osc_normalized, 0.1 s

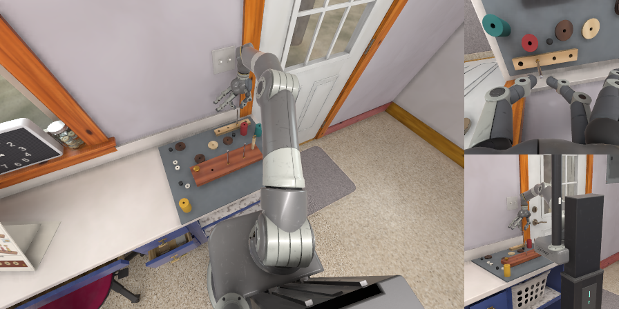R 790 -102 964, 0 11 -99, 0 99 11, 18, tips 0 -22 176, 30 124 158, 0 20 178, -30 124 157. Base. Head -15 56. Camera 9 138 1662, 55 -14 -82, -25 -97 0

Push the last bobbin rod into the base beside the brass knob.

[0.004, 0.002, -0.028, 0.000, 0.000, 0.000, 0.76, 0.000, 0.000, 0.000, 0.000, 0.000, 0.000, 0.000, 0.000, 0.000, 0.000, 0.000, 0.000, 0.000, 0.000, 0.000, 0.000, 0.000]
